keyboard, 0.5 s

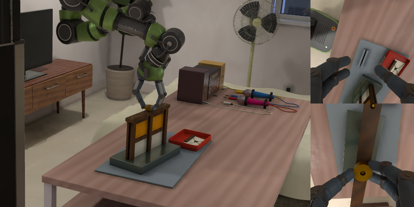R 11 496 1668, 2 100 -2, 95 -3 -32, 21, tips 0 -20 145, 12 18 146, -12 18 146. L 24 441 1982, 0 100 0, 99 0 -12, 40, tips 0 29 146, 12 -28 147, -12 -28 146. Base. Camera 700, 2 28 96, 100 -6 0

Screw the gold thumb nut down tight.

R> e54 x15 middle 0 1 1 L> x1
